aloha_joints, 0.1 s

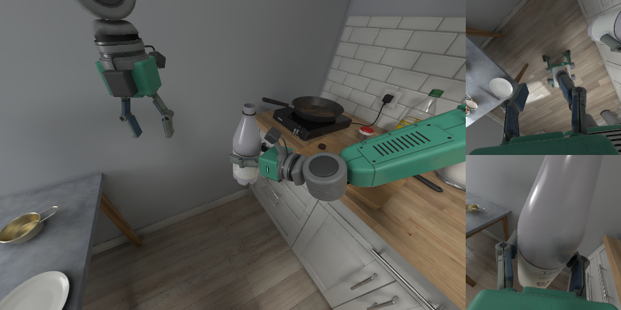R joints 107 36 57 131 -9 45 -68, 495 -27 378, 68 68 -26, 71 -71 0, 70. L joints 150 24 45 108 -40 -69 53, 426 171 489, 1 0 -100, 0 -100 0, 56. Torso joints 413. Base. Head 0 40. Camera 128 3 676, 76 0 -65, 0 -100 0
[2.626, 0.411, 0.794, 1.893, -0.694, -1.212, 0.925, 0.49, 1.860, 0.623, 0.998, 2.280, -0.160, 0.789, -1.188, 0.60, 0.413, 0.000, 0.000, 0.000, 0.001, 0.699]

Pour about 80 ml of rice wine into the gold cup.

[2.625, 0.408, 0.794, 1.890, -0.694, -1.214, 0.925, 0.49, 1.862, 0.626, 0.998, 2.282, -0.159, 0.787, -1.188, 0.56, 0.413, -0.034, -0.025, 0.115, 0.003, 0.699]
